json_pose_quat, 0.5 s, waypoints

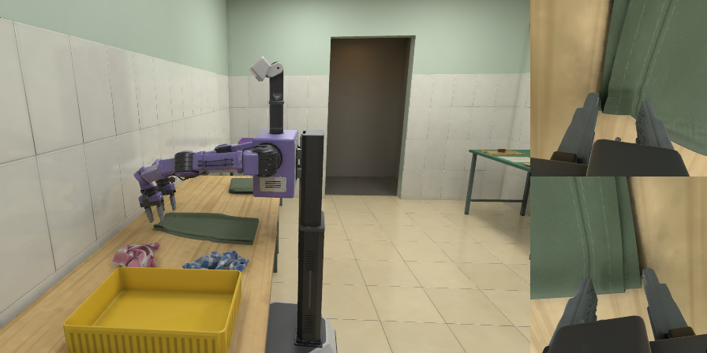R 604 -62 51, -16 6 -99, 99 6 -16, 49. L 598 84 51, -15 -8 -99, -99 -7 15, 41. Base. Camera -112 1480 616, 14 -96 -24, -99 -14 -1
{"right": {"position": [0.604, -0.062, 0.051], "rotation": [0.079, -0.684, -0.724, 0.033], "gripper": 0.049}, "left": {"position": [0.598, 0.084, 0.051], "rotation": [0.078, 0.730, -0.678, -0.028], "gripper": 0.041}, "base": [0.000, 0.000, 0.000]}

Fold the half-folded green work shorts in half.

{"right": {"position": [0.605, -0.062, 0.019], "rotation": [0.079, -0.684, -0.724, 0.032]}, "left": {"position": [0.599, 0.085, 0.019], "rotation": [0.077, 0.730, -0.678, -0.027]}}
